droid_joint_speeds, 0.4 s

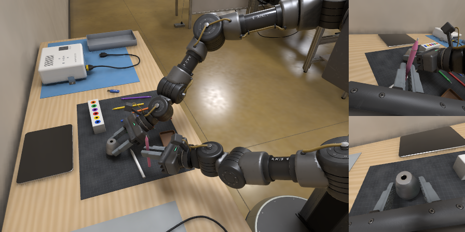R joints 75 35 -123 64 6 -25 -67, 780 -362 38, 87 2 -50, 2 -100 0, 53. L joints 66 -17 -117 37 14 -14 -85, 695 -243 95, 68 -68 -26, -70 -71 0, 8. Torso joints 814. Camera 816 269 674, -30 -71 -64, -92 39 0

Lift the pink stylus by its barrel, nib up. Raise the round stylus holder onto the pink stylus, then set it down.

[0.14, 0.18, -0.01, 0.27, 0.16, 0.70, -0.56, 0.63, 0.36, 0.08, 0.21, 0.25, -0.32, -0.05, 0.11, 1.00, 0.001]
